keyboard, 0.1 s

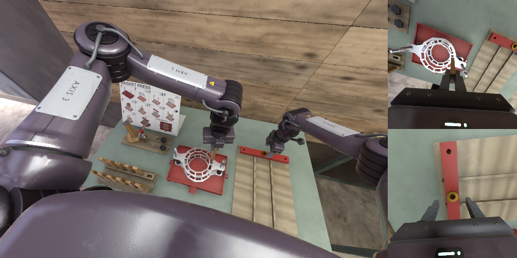R 417 706 354, 0 100 0, -25 0 -97, 66. L 89 526 276, 0 100 0, 100 0 0, 11. Base. Camera 791, 0 82 58, 100 0 0

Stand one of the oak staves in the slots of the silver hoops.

L> f10 w1 x10
